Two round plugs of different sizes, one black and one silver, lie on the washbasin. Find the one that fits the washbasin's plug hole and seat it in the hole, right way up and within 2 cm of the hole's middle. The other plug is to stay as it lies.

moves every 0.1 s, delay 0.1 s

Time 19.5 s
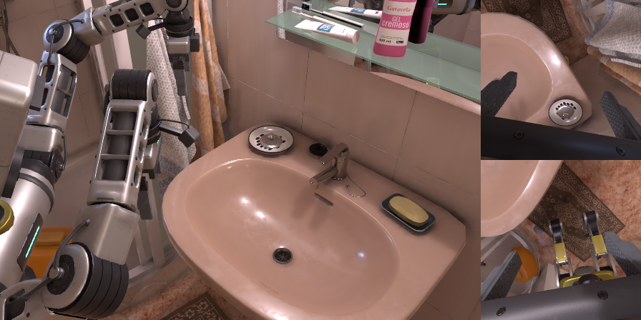C539 R459644407500600500502500400110e450621343 L463644509500600500498500600110e397616508

hold
R500502500 L500502500
R500508500e500508500 L500508500e500508500
R500516500e500517500 L500516500e500517500
R500523500e500522499 L500523500e500522501
R500526500e501523498 L500526500e499523502
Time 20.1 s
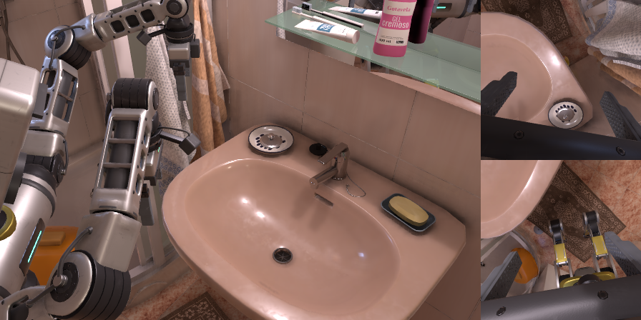C539 R458649407500600500502500400110e450625343 L463649509500600500498500600110e396620508

R500525500e501523499 L500525500e499522501
R500522500e501522500 L500522500e500522500
R500519500e500521501 L500519500e501521500
R500520500e500520500 L500520500e500520500
R500521500e500520500 L500520500e500520500
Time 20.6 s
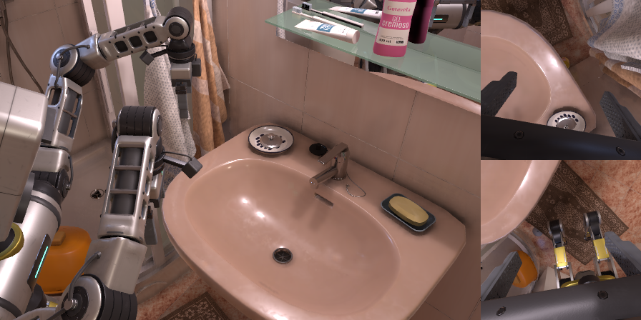C539 R458661407500600500502500400110e450637343 L463662509500600500498500600110e396632509

R500519500e500520500 L500519500e500520499
R500514500e498518502 L500515500e501518497
R500507500e498510502 L500508500e501511497
hold
hold
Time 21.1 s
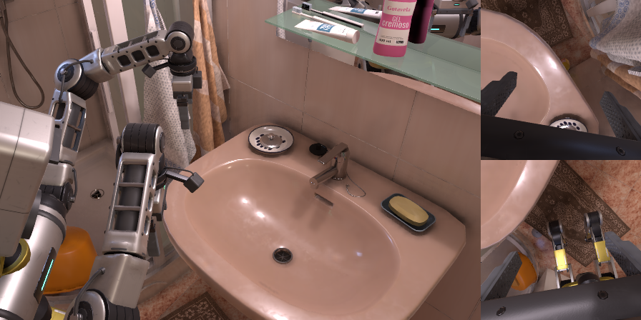C539 R459669407500600500502500400110e450647343 L463669509500600500498500600110e397642508

hold
hold
L505501501501506498500e500497498
L511502501502513496493e501495496
L520504502503521494500e505499498
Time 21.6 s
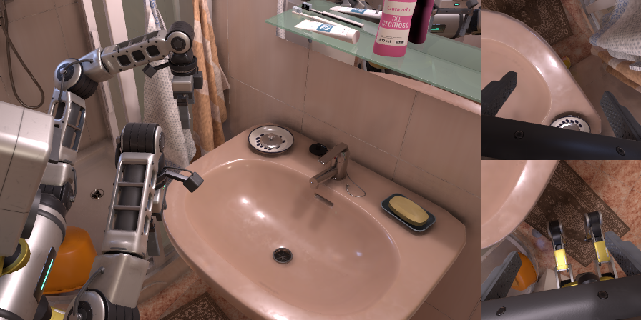C539 R458669407500600500502500400110e450646343 L465669509502600501504499600110e397641508

L527506503505529491492e508504501
L532506504507535490500
L534506504509538490494
L535507505511538490500
L535507505513538490494
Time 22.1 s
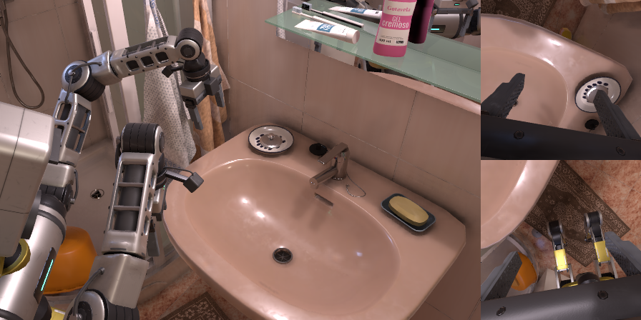C539 R458669407500600500502500400110e450647343 L481672511520598506558483579091e401642507

L535506504515537490500
L535505504517537491494
L535506504519536492500
L535506504520535492494
L535505504522534492500
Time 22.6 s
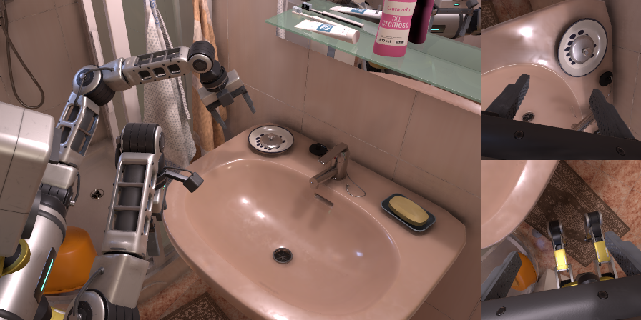C539 R458669407500600500502500400110e450647343 L500675514542590514588456516073e407646509

L535505504523533493494
L535505504525533494500
L535505504526532494494
L536506504528530494500
L539507504529528494494
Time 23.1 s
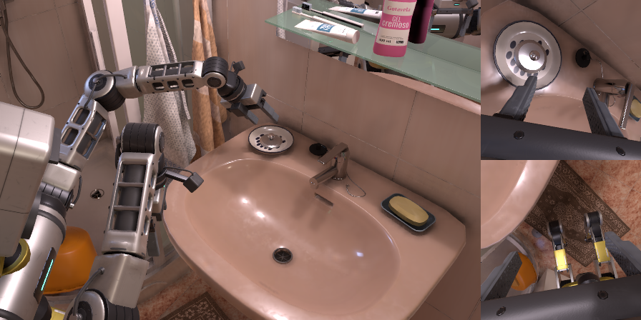C539 R458669407500600500502500400110e450647343 L519678516562576519570457444061e413650508

L543510505530527495500
L547513505529525496497
L546515505524519497500
L542516504518513497500
L531513503512508498500
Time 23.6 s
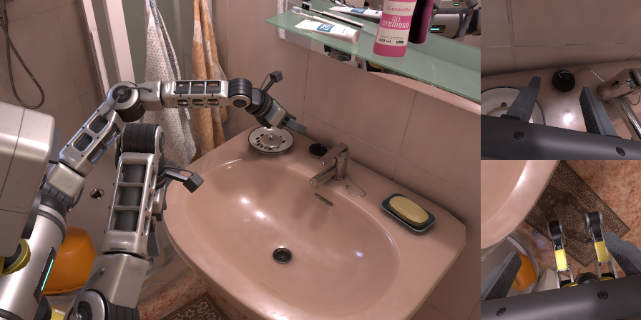C539 R458669407500600500502500400110e450647343 L542685519576561523535492407052e426655503

L520509502507504499500
L510503501
L503501500
hold
hold
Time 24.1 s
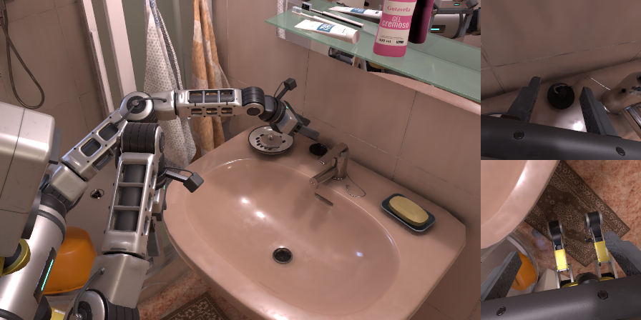C539 R458669407500600500502500400110e450647343 L549688519578558524529500404052e435660499

L504504500500500499497
L507509499500500500493
L512516498500500500500
L514521498
L512522499
